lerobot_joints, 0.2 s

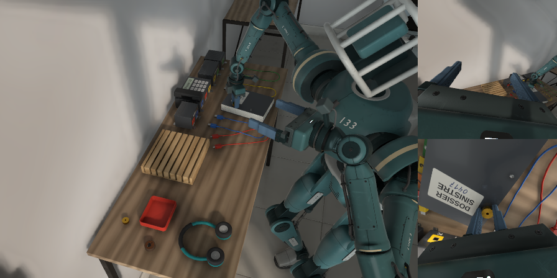R joints -16 119 -51 106 -53 22 158, 212 -563 54, 0 0 -100, -3 100 0, 23. L joints 75 50 -27 138 -104 58 26, 366 66 557, 57 -82 -7, -82 -55 -17, 110. Torso joints 412. Base. Camera 664 637 1112, -18 -68 -71, -96 28 -2
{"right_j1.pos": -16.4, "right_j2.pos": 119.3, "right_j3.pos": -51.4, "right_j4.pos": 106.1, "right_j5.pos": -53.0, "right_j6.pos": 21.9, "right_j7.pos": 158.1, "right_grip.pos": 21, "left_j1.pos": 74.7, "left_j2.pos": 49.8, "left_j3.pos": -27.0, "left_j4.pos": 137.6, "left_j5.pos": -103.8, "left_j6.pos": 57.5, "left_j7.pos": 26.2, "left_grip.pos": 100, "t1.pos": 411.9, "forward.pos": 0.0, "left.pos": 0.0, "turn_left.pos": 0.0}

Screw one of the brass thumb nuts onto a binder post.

{"right_j1.pos": -23.7, "right_j2.pos": 122.3, "right_j3.pos": -49.0, "right_j4.pos": 106.0, "right_j5.pos": -39.8, "right_j6.pos": 18.0, "right_j7.pos": 165.9, "right_grip.pos": 16, "left_j1.pos": 75.0, "left_j2.pos": 49.6, "left_j3.pos": -27.2, "left_j4.pos": 137.6, "left_j5.pos": -103.9, "left_j6.pos": 57.7, "left_j7.pos": 26.4, "left_grip.pos": 100, "t1.pos": 411.4, "forward.pos": -0.1, "left.pos": 0.0, "turn_left.pos": 0.0}
